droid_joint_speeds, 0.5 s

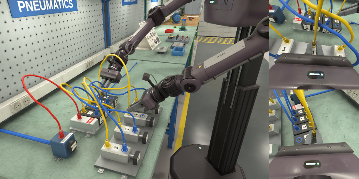R joints 51 28 -85 55 -7 4 -116, 684 -97 79, 63 51 -58, 63 -78 0, 12. L joints 55 42 -104 82 7 -14 -105, 593 113 78, 68 -43 -60, -54 -84 0, 12. Torso joints 927. Base. Camera 797 792 510, -28 -86 -43, -95 31 0

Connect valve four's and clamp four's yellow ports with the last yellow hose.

[-0.01, -0.12, -0.03, -0.21, -0.03, 0.05, 0.00, 1.00, -0.03, -0.07, 0.00, -0.13, -0.05, 0.04, 0.02, 1.00, -0.001, 0.000, 0.000, 0.000]
